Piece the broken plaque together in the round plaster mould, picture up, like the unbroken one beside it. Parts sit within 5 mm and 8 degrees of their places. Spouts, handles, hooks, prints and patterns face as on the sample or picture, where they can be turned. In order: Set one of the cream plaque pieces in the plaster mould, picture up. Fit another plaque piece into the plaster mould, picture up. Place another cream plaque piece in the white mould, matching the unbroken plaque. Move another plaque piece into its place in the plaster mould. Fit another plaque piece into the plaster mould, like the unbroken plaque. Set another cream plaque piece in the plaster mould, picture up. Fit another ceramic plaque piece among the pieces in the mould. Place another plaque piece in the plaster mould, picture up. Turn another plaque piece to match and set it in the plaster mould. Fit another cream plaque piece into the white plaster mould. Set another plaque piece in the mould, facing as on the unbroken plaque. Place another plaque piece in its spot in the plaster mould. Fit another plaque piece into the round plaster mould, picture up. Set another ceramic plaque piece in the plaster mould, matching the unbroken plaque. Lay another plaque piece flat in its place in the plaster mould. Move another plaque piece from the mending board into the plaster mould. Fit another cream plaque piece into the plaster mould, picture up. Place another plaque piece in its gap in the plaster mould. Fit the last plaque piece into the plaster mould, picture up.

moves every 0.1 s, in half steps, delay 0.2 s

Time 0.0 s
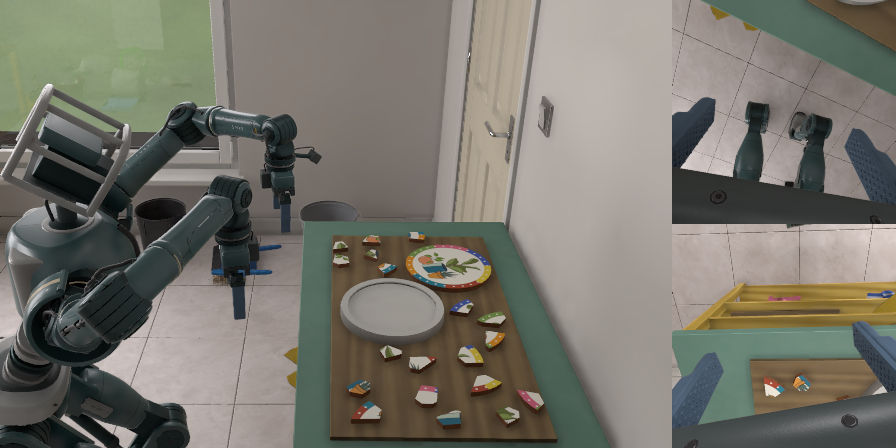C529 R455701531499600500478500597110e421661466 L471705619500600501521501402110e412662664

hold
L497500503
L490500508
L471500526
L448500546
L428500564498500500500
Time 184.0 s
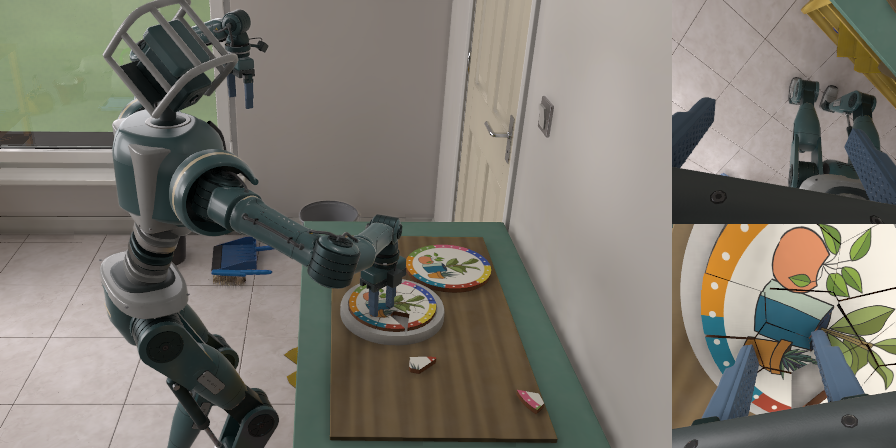C529 R530757605500600500572500570046e501684538 L436672735500600500549500413110e369646756

R502480495500496500516
R506478485500492500500
R518484463500478500500
R534492429500458500500
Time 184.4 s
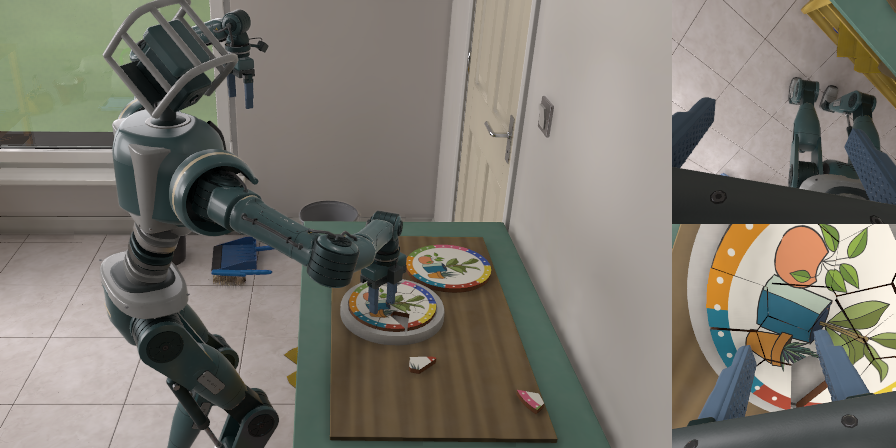C529 R531754604500600500570500571055e501683538 L436672735500600500549500413110e369646756

R548498399500440500500
R558500380500430500500
R558502380498428501500
R552504390498434501500
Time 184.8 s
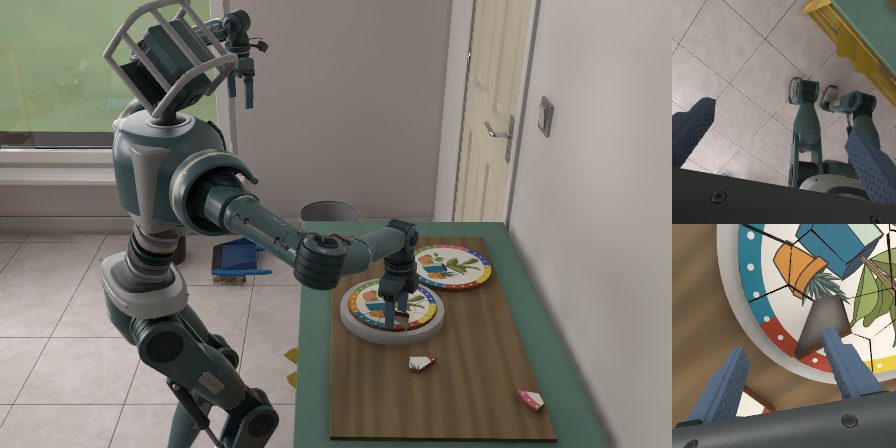C529 R539752587500600501541500591062e495680530 L436672735500600500549500413110e369646756

R540508415499448498500
R523510449499468498500
R510508476498484501500
R503504494
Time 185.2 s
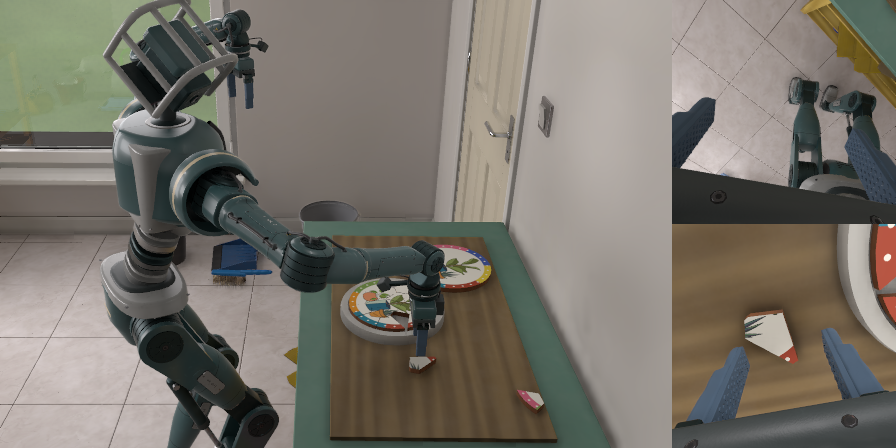C529 R549753566500600501499499600062e489678525 L436672735500600500549500413110e369646756

hold
hold
R498516496499500498495
R496532493500502500492
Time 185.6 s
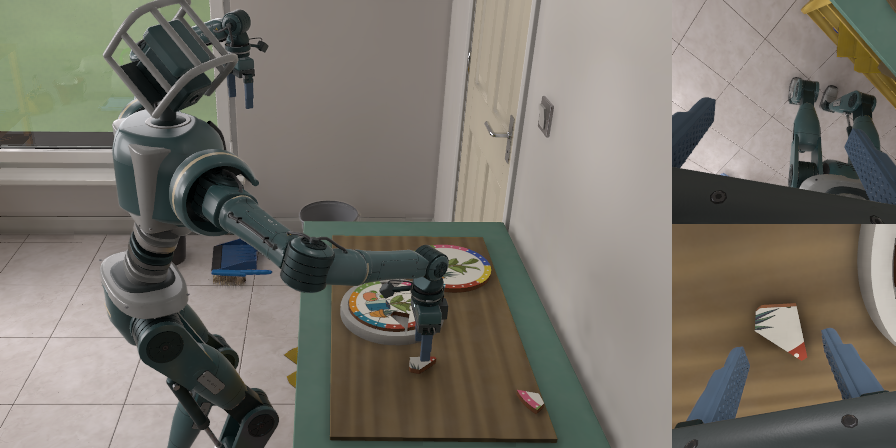C529 R550754564499600500495500600062e489678525 L436672735500600500549500413110e369646756

R494536494
R496532497500500500497
R499522498
R499514498
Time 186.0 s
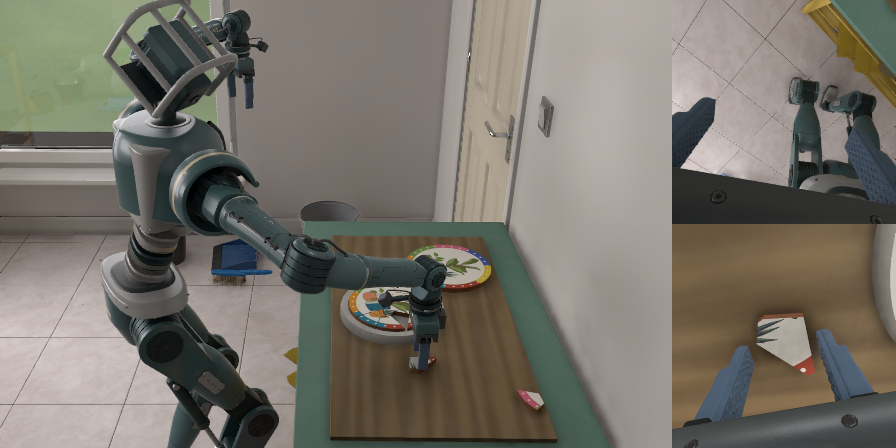C529 R549760563499600500496500600051e490679526 L436672735500600500549500413110e369646756

R500506500
hold
R501500502500500500486
R500500500
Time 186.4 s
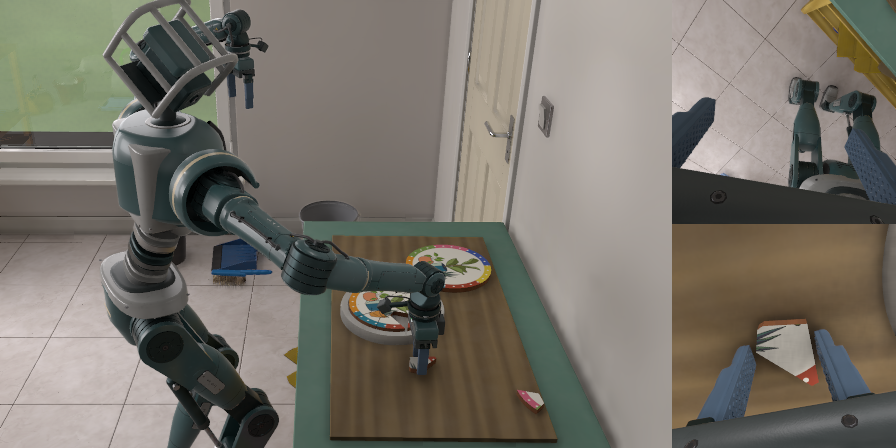C529 R549763563500600500496500600051e490680526 L436672735500600500549500413110e369646756

hold
hold
R500500500500500500492
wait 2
R500488500
R498472501
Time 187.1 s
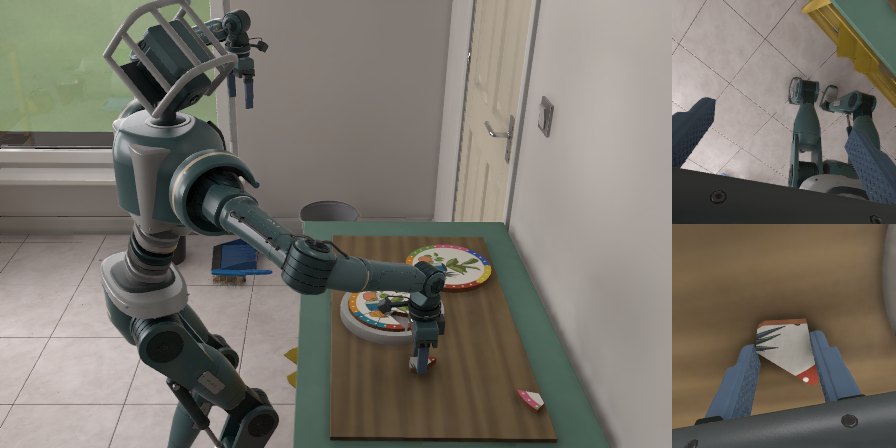C529 R549763563500600500496500600043e490680526 L436672735500600500549500413110e369646756

R500452504500506500500
R499442510500516500500
R494458526502536499500
R489480542502560499500
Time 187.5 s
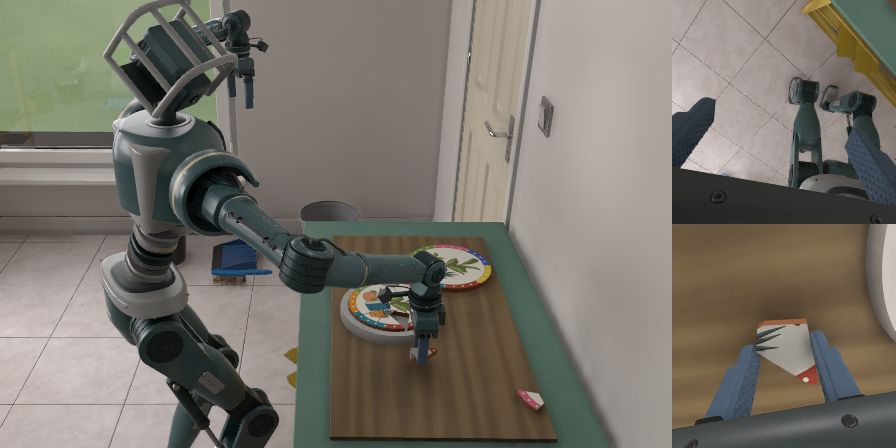C529 R549755563500600500499500600043e489678525 L436672735500600500549500413110e369646756

R488492557500580500500
R486498567500590500500
R485500569500596500500e525504521
R483500566502596499500e523502522
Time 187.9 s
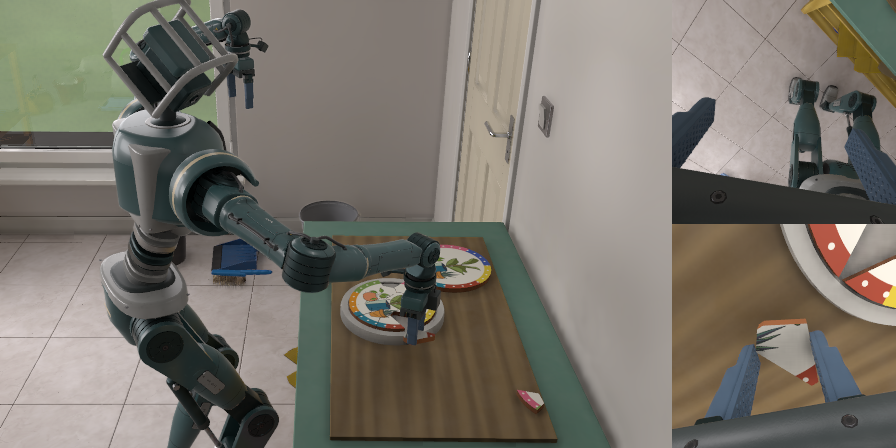C529 R547751573500600500547500588043e490678526 L436672735500600500549500413110e369646756

R484500568502596499500e524506523
R483502566502596499500
R485502560500588500500
R486506553500576500500
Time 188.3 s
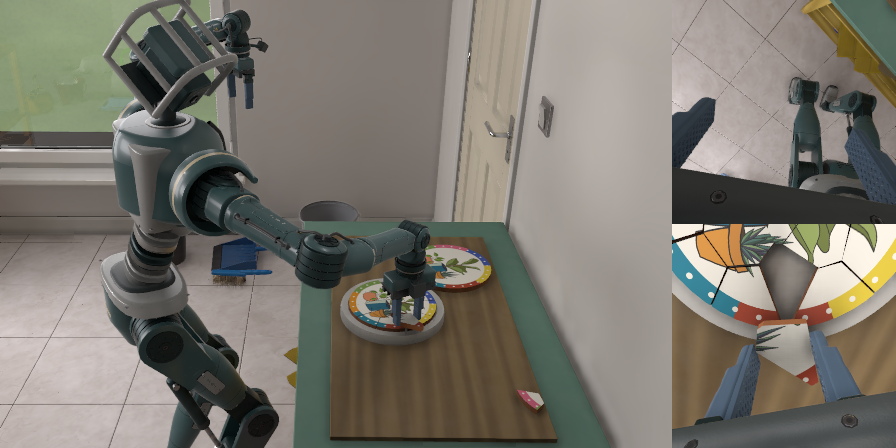C529 R543751588500600500594500535043e496680531 L436673735500600500549500413110e369646756

R492510536502552499500
R496510518502528499500
R498506505
R499502503500502500500
